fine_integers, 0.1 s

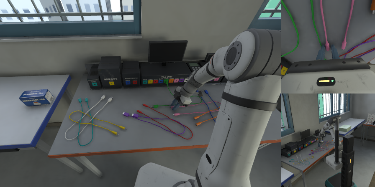R 498 117 15, -14 31 -94, -91 -42 -1, 21. Base. Head 17 46. Camera 0 174 604, 67 21 -72, 30 -95 0
49831,11745,1481,-24586,15688,4283,2070,0,0,0,3040,7999

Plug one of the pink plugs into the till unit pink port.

50268,11049,1361,-24620,15681,4220,2071,13,0,1,3037,7998
